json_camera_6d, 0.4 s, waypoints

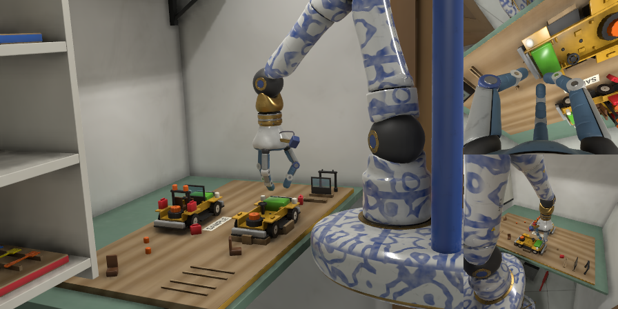R 103 73 1470, 6 98 18, -99 7 -7, 24, tips 0 -32 147, 12 7 146, -12 7 147. Base. Camera 471, -6 -98 -20
{"arm": {"position": [0.103, 0.073, 1.470], "rotation": [0.080, 0.178, -0.981, -0.995, 0.075, -0.068], "gripper": 0.024, "thumb": [0.000, -0.032, 0.147], "index": [0.012, 0.007, 0.146], "middle": [-0.012, 0.007, 0.147]}, "base": [0.000, 0.000, 0.000]}

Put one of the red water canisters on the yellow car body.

{"arm": {"position": [0.173, 0.085, 1.592], "rotation": [-0.156, 0.205, -0.966, -0.986, 0.031, 0.166], "gripper": 0.023, "thumb": [0.000, -0.032, 0.147], "index": [0.012, 0.007, 0.146], "middle": [-0.012, 0.007, 0.147]}, "base": [0.000, 0.000, 0.000]}
